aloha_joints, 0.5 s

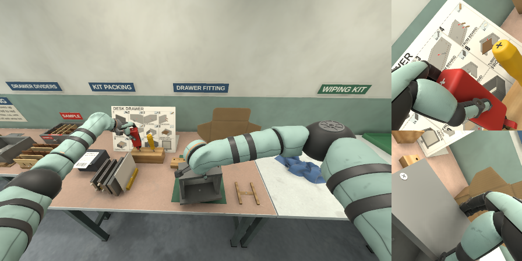R joints 95 33 -87 108 85 -104 121, 466 -12 192, 2 -22 -98, 99 13 -1, 74, tips 8 -3 105, 18 84 105, 3 84 105. L joints 60 48 -30 48 92 -61 -3, 688 369 182, 14 -9 -99, -94 29 -16, 26, tips 38 -15 102, 14 -56 104, 3 -50 102. Torso joints 290. Base. Camera 124 5 632, 81 3 -59, 3 -100 0
[1.042, 0.841, -0.523, 0.843, 1.604, -1.057, -0.059, 0.32, 0.038, -0.015, 0.102, 0.014, -0.056, 0.104, 0.003, -0.050, 0.102, 1.653, 0.576, -1.525, 1.880, 1.486, -1.812, 2.108, 0.92, 0.008, -0.003, 0.105, 0.018, 0.084, 0.105, 0.003, 0.084, 0.105, 0.290, 0.000, 0.000, 0.000]

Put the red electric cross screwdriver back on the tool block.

[1.042, 0.834, -0.522, 0.830, 1.604, -1.053, -0.070, 0.34, 0.038, -0.014, 0.102, 0.014, -0.058, 0.105, 0.003, -0.051, 0.102, 1.640, 0.569, -1.534, 1.875, 1.472, -1.807, 2.108, 0.73, 0.016, 0.049, 0.097, 0.017, 0.048, 0.105, 0.004, 0.065, 0.104, 0.290, 0.000, 0.000, -0.001]
